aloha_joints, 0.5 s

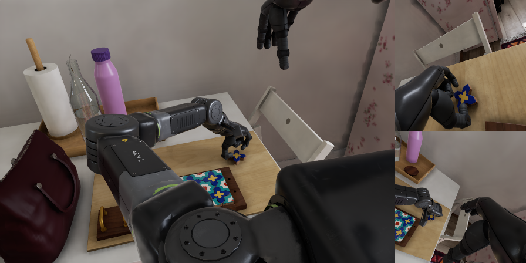R joints 130 14 -77 97 -93 102 -98, 436 22 409, 0 0 -100, 100 0 0, 96, tips 15 -12 123, 21 106 124, 4 106 125, -13 107 122, -28 104 102. L joints 91 27 -101 75 98 -39 -17, 591 48 28, 0 0 -100, -50 87 0, 24, tips 17 -20 106, 16 -74 108, 6 -44 74, -10 -40 66, -21 -39 59. Torso joints 206. Base. Camera -105 248 621, 82 -9 -57, -15 -99 -6
[1.583, 0.470, -1.763, 1.317, 1.711, -0.680, -0.294, 0.25, 0.017, -0.020, 0.106, 0.016, -0.074, 0.108, 0.006, -0.044, 0.074, -0.010, -0.040, 0.066, -0.021, -0.039, 0.059, 2.263, 0.246, -1.349, 1.694, -1.630, 1.782, -1.711, 1.00, 0.015, -0.012, 0.123, 0.021, 0.106, 0.124, 0.004, 0.106, 0.125, -0.013, 0.107, 0.122, -0.028, 0.104, 0.102, 0.206, 0.000, 0.000, 0.000]

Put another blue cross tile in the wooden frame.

[1.556, 0.464, -1.762, 1.299, 1.701, -0.663, -0.307, 0.25, 0.016, -0.020, 0.106, 0.016, -0.074, 0.108, 0.006, -0.044, 0.073, -0.010, -0.040, 0.066, -0.021, -0.039, 0.059, 2.263, 0.247, -1.349, 1.693, -1.630, 1.781, -1.711, 1.00, 0.015, -0.012, 0.123, 0.021, 0.106, 0.124, 0.004, 0.106, 0.125, -0.013, 0.107, 0.122, -0.028, 0.104, 0.102, 0.206, 0.000, 0.000, 0.000]
